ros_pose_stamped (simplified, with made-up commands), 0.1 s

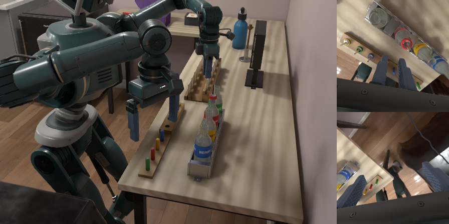R 402 -388 345, 0 0 -100, -50 -86 0, 110. L 441 138 262, 1 0 -100, 41 -91 0, 20. Base. Camera 604 -1051 773, -22 84 -49, 97 26 2
right_pose: {position: {x: 0.4024, y: -0.3885, z: 0.3446}, orientation: {x: 0.966, y: -0.260, z: 0.001, w: 0.001}}
right_gripper: {position: 0.1100}
left_pose: {position: {x: 0.4412, y: 0.1381, z: 0.2622}, orientation: {x: 0.978, y: 0.208, z: 0.003, w: 0.001}}
left_gripper: {position: 0.0204}
base: {forward: 0.0000, left: 0.0000, turn_left: 0.000}

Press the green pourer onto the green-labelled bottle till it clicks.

right_pose: {position: {x: 0.4024, y: -0.3885, z: 0.3445}, orientation: {x: 0.966, y: -0.260, z: 0.001, w: 0.001}}
left_pose: {position: {x: 0.4089, y: 0.1592, z: 0.2309}, orientation: {x: 0.978, y: 0.208, z: 0.002, w: 0.000}}
